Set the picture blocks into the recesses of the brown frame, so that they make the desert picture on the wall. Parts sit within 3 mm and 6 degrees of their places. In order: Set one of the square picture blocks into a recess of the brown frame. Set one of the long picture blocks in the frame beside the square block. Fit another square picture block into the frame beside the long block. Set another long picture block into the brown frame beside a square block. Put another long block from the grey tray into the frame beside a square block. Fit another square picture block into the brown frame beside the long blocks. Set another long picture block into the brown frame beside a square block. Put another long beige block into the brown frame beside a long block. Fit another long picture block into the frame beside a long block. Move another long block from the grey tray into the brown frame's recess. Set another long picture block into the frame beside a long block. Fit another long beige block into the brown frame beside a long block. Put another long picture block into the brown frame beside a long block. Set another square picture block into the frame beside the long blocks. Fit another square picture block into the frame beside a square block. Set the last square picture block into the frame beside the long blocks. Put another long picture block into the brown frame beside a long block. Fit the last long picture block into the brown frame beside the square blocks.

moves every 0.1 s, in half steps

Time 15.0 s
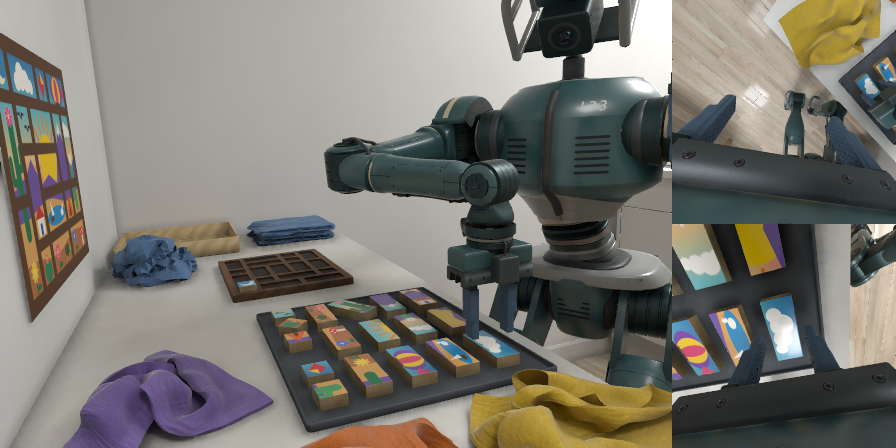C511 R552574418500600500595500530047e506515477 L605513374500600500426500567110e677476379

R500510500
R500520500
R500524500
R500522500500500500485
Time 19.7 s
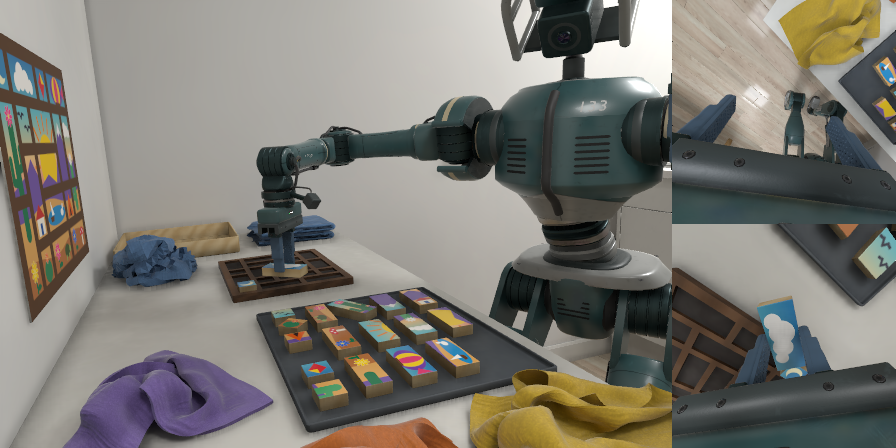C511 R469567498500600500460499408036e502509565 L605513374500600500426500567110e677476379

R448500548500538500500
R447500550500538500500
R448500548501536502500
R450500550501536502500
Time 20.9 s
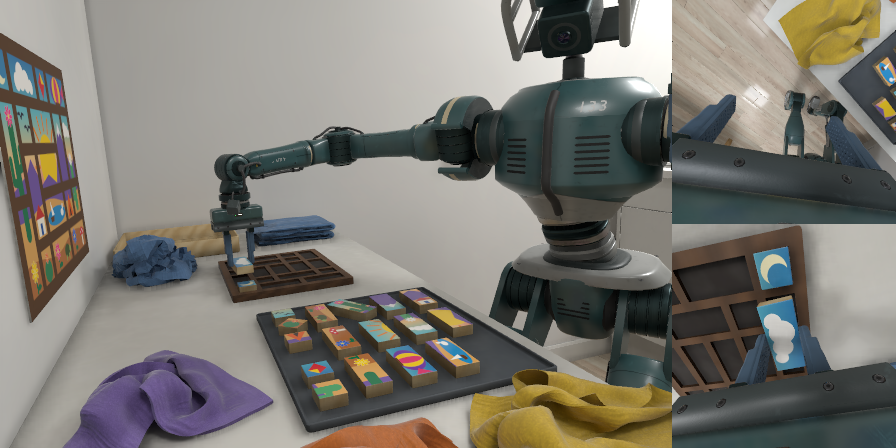C511 R442571524499600500406499465036e504509567 L605513373500600500426500567110e677476379

R495528503
R498526501498504501500
R500516500
hold
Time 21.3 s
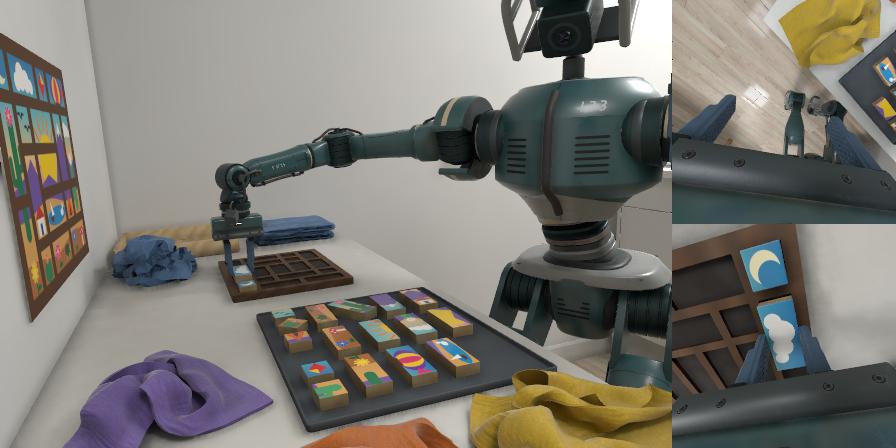C511 R442575525499600500405499469036e504510567 L605513373500600500426500567110e677476379

hold
R500502500
R500506500
R500510500
R502510499
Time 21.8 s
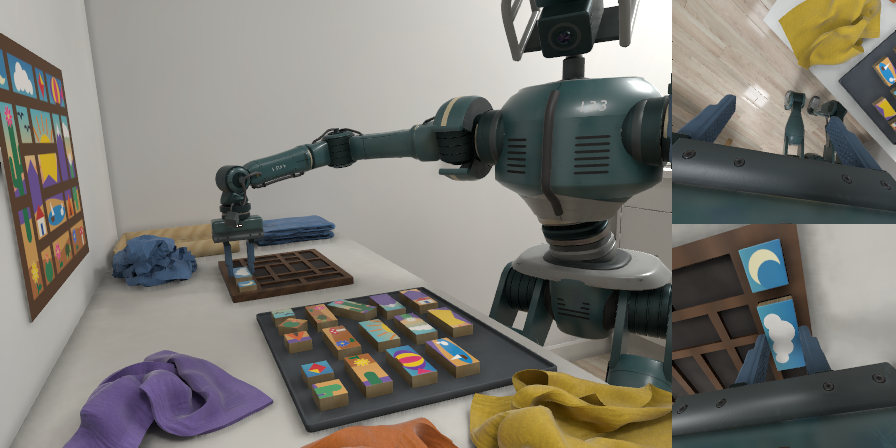C511 R442576525499600499405499469036e504510567 L605513373500600500426500567110e677476379

R502510499
R500508500
hold
R500502500
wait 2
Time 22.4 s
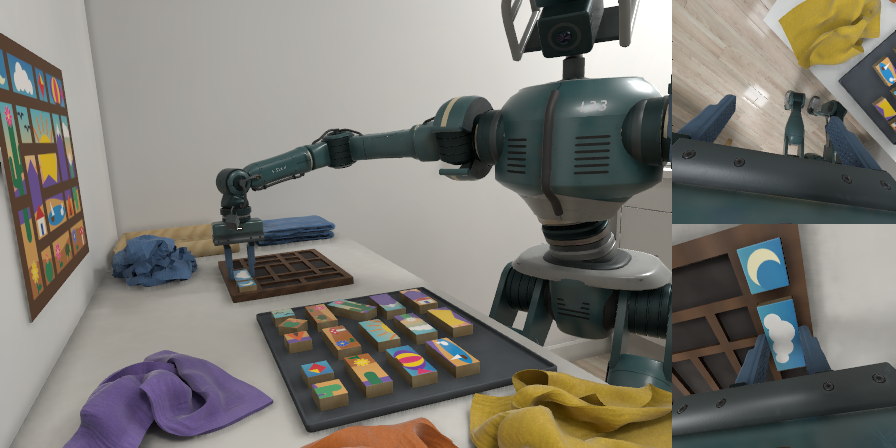C511 R442578524499600499405499469036e504510567 L605513374500600500426500567110e677476379

R500502500500500500510
R500502500500500500503
R500492500
R500476500
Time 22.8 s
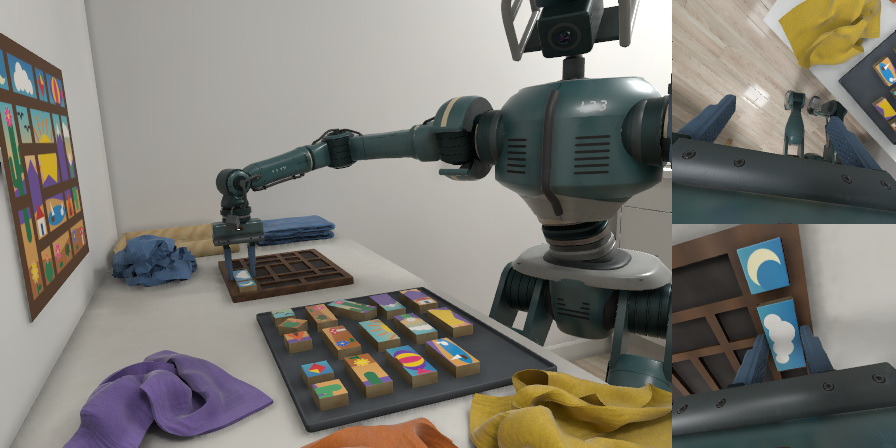C511 R442578524499600499405499469039e504510567 L605513373500600500426500567110e677476379

R501464494500496500500
R507462485500488500500
R513468466500480500508
R523476445500472500500
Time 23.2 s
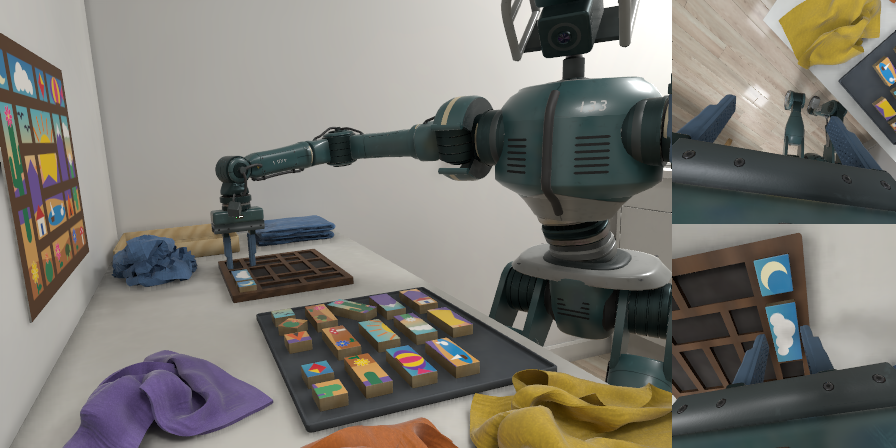C511 R443570521499600499408498461044e504509567 L605513374500600500426500567110e677476379

R531486422502466499500
R536494409502466499500
R540500401499466498500
R542502400499464498500
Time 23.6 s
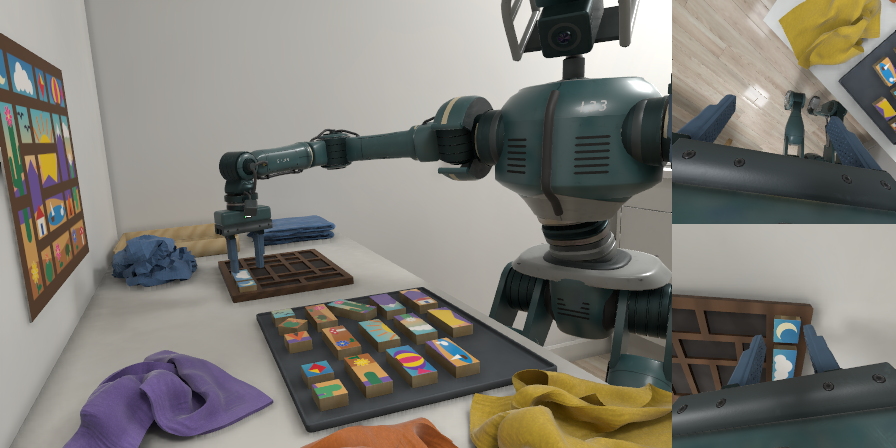C511 R451568502499600499420499439047e500511560 L605513373500600500426500567110e677476379

R540502401500464500500
R541500398500466500500
R541500398500466500500e476504434
R539500399500466500500
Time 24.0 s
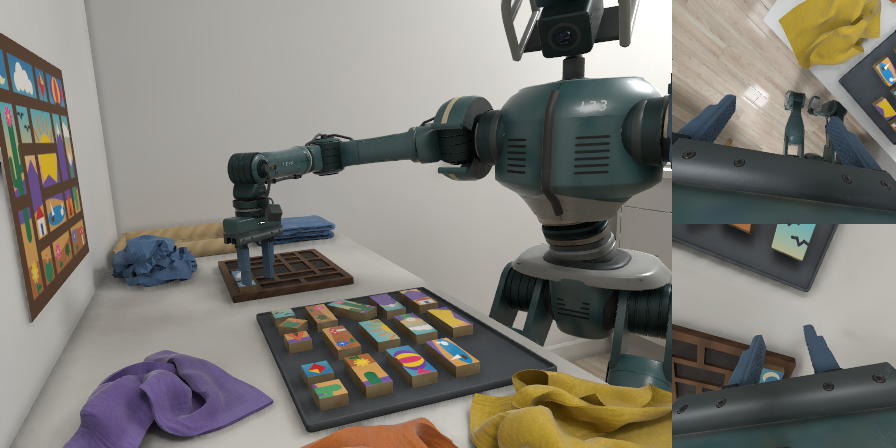C511 R458568484500600500436499423047e494513548 L605513373500600500426500567110e677476379

R539498399500466500500
R540500401500466500500
R541500398500466500500
R541500398499466498500
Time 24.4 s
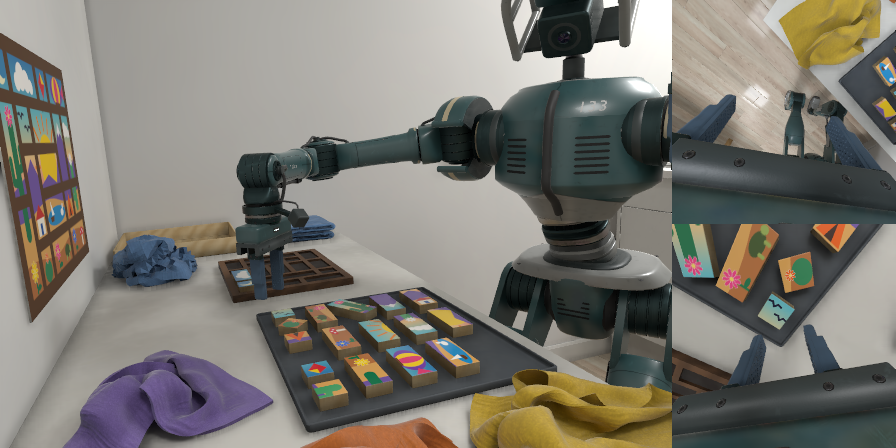C511 R467568462500600500458500409047e491515531 L605513374500600500426500567110e677476379

R540500401499466498500
R540500401498466501500
R541500398498464501500
R541500398500464500500
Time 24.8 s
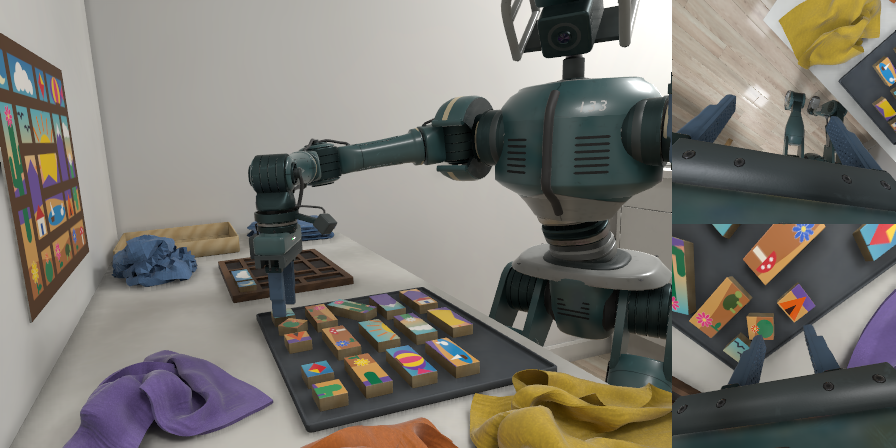C511 R477568438500600500485500401047e492516511 L605513374500600500426500567110e677476379

R540504401500466500500
R539510399500466500500
R538514405498466501500
R534520415498466501500
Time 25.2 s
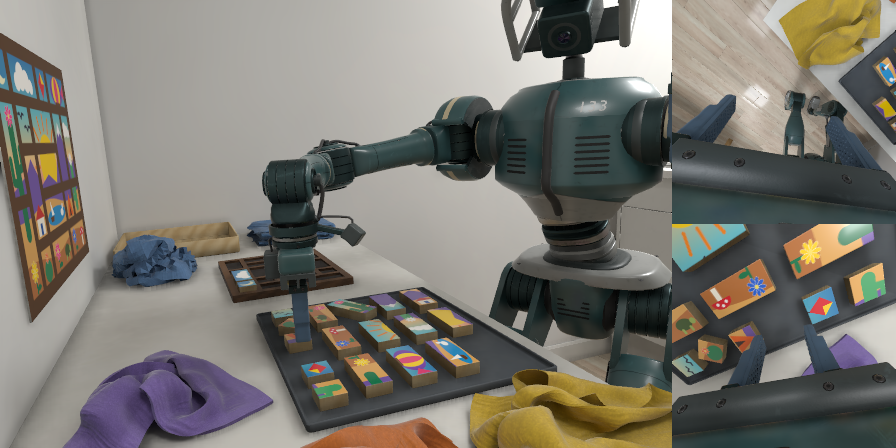C511 R485570417500600500511500401047e499516491 L605513373500600500426500567110e677476379

R527522434498470501500
R518520456500476500500
R508514477500484500500
hold
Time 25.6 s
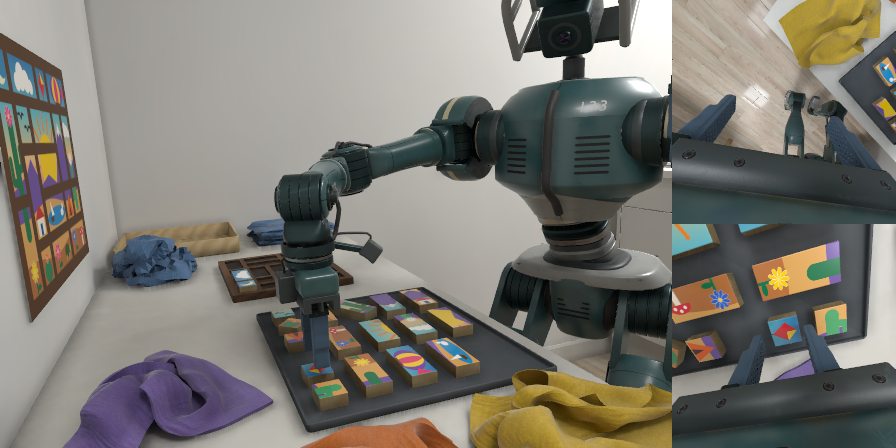C511 R489574407500600500528500404047e505517480 L605513373500600500426500567110e677476379

R500502500498498501500
R500500500
hold
R500506500
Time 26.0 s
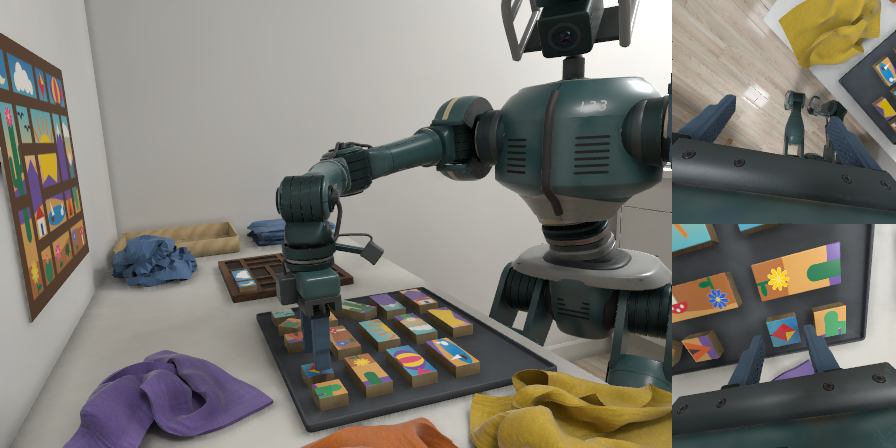C511 R489574406500600500530500404047e505517480 L605513373500600500426500567110e677476379

R500514500
R500520500
R500522500
R500518500500500500485
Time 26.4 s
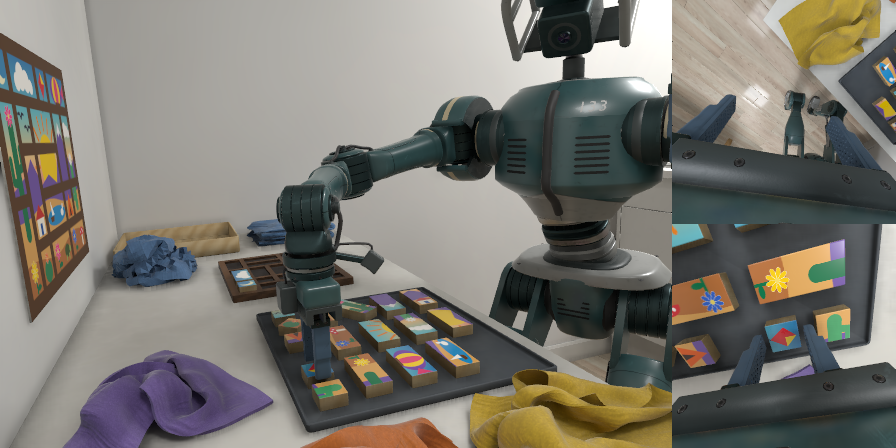C511 R489578406500600500530500404047e505519480 L605513373500600500426500567110e677476379

R500510500
R500504500
hold
hold
R500502500500500500495
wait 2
R500482500
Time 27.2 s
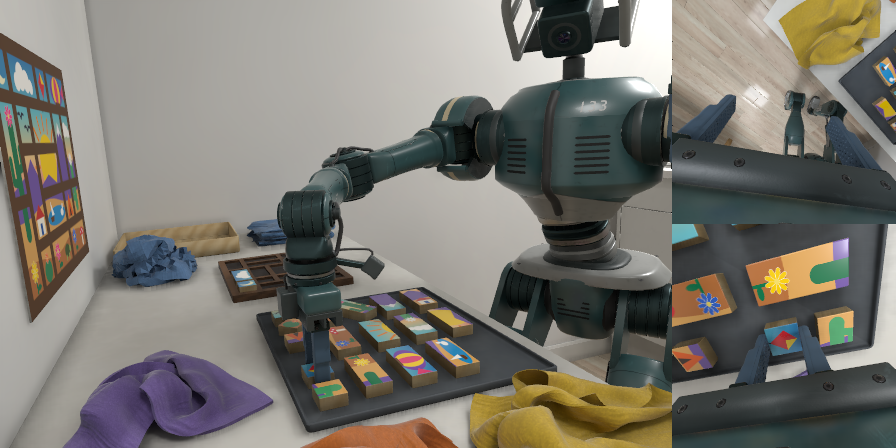C511 R489579406500600500530500404036e506519480 L605513374500600500426500567110e677476379

R500460503
R495448511500504500500
R491452526502508499500
R480462548500516500500
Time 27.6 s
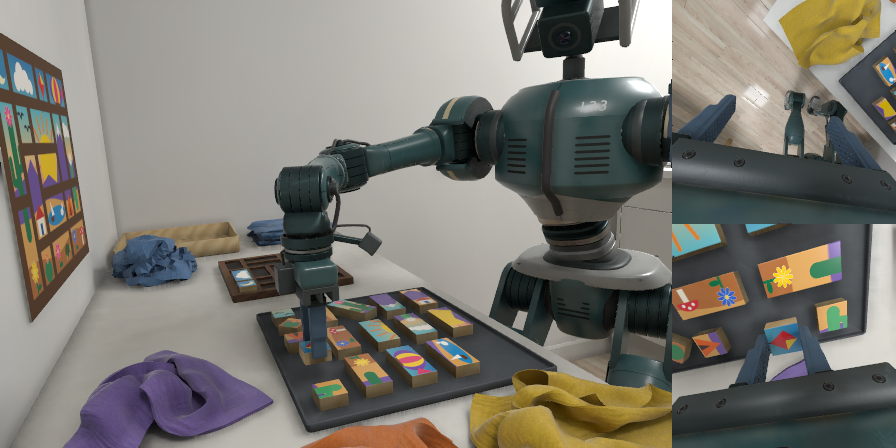C511 R489570409500600500527500404036e503515483 L605513373500600500426500567110e677476379

R472476568500522500500
R464488589500528497500
R461496601500534497500
R458500608500536500500
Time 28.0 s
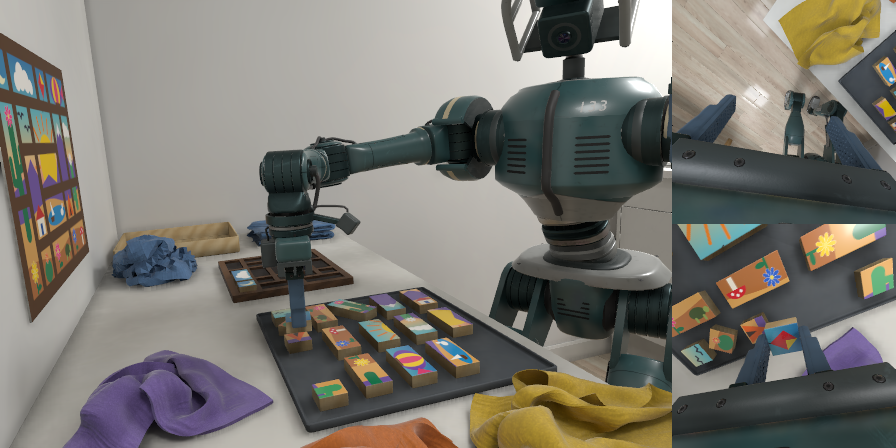C511 R481567426500600499507499400036e494515500 L605513373500600500426500567110e677476379

R459502609500536500500
R458500608502534499500
R457500606502534499500
R459500605502534499500
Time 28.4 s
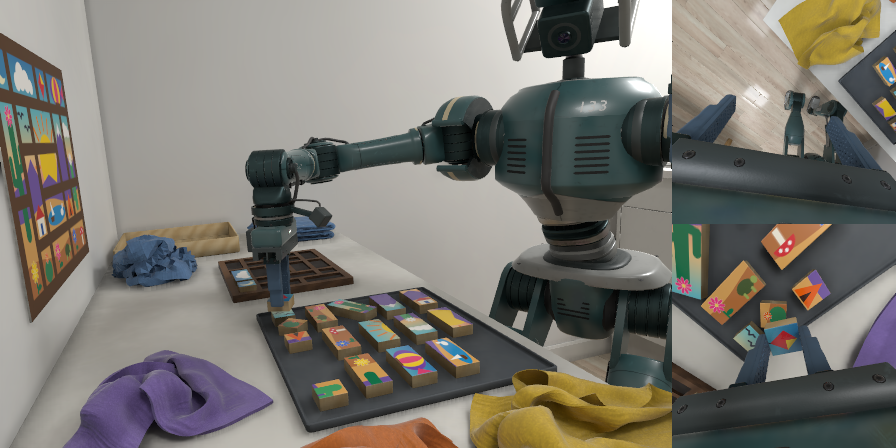C511 R474567446500600499484499401036e491515522 L605513373500600500426500567110e677476379

R460500606500536500500
R458500608500536500500
R457500606502534499500
R459500605502534499500
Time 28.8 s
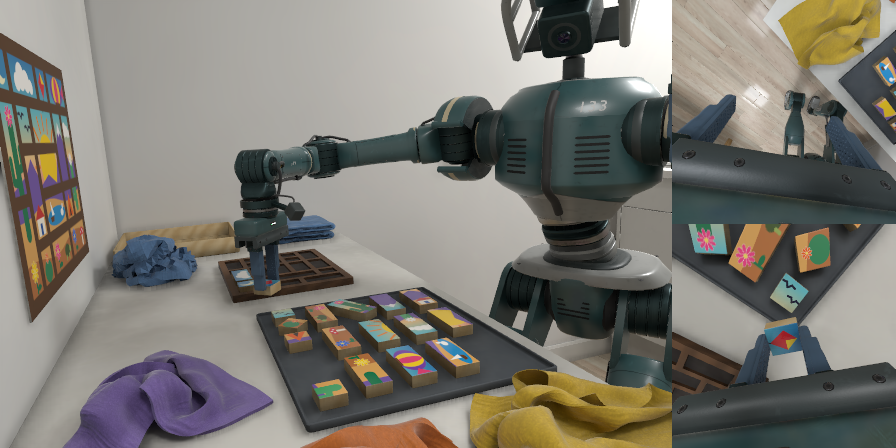C511 R464567472500600499457500410036e493514541 L605513374500600500426500567110e677476379

R457500606501536502500
R457500606501534502500
R457500606500534500500
R458500608500534500500
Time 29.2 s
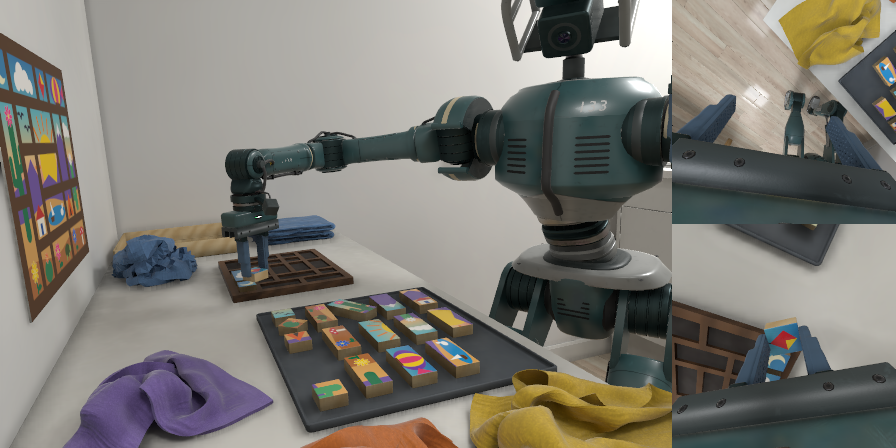C511 R456567492500600500438500422036e498512556 L605513374500600500426500567110e677476379

R458500608500536500500
R459500605500536500500
R457500606500534500500
R458500608503534500500
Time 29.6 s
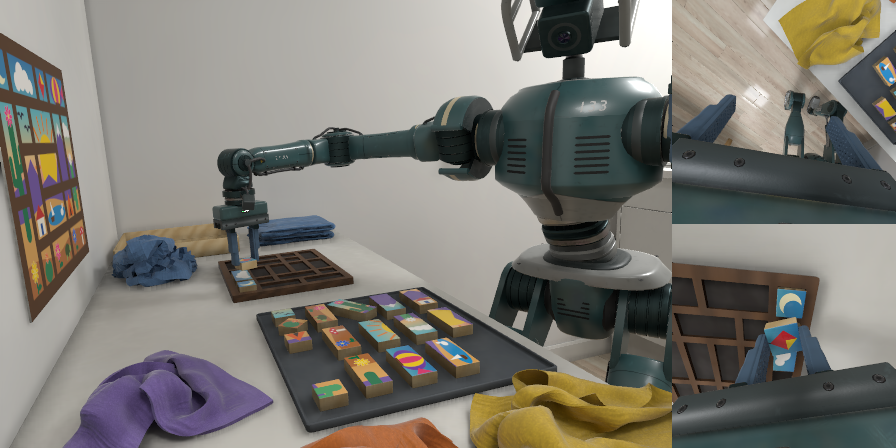C511 R446567517500600499418499443036e503509566 L605513373500600500426500567110e677476379

R459500605503534500500
R462508595501532502500
R467516579500526500500
R477524558500518500500
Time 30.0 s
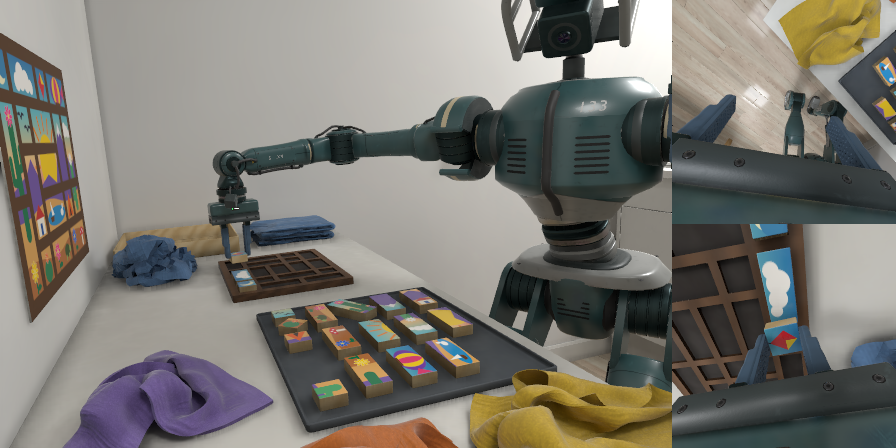C511 R438569538500600500407500463036e506509570 L605513374500600500426500567110e677476379

R485530535501512502500
R494530516501506502500
R498524504
R500514500
